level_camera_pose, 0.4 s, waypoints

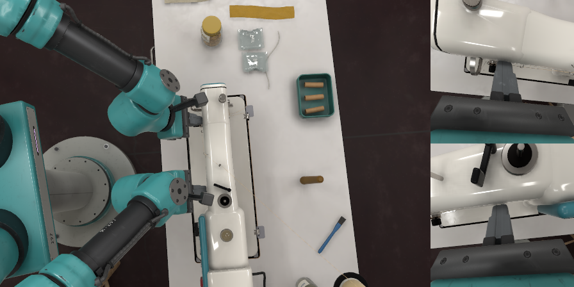R -36 876 -9, 59 80 4, 8 -1 -100, 0. L -46 866 158, 59 80 4, 7 -1 -100, 0. Camera 1834, 1 99 12, 100 -1 0
R491719248559580504508499400000 L488716290559580504507499400000

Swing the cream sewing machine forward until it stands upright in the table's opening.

R490720247561579505508500400000 L488718290562579505508500400000
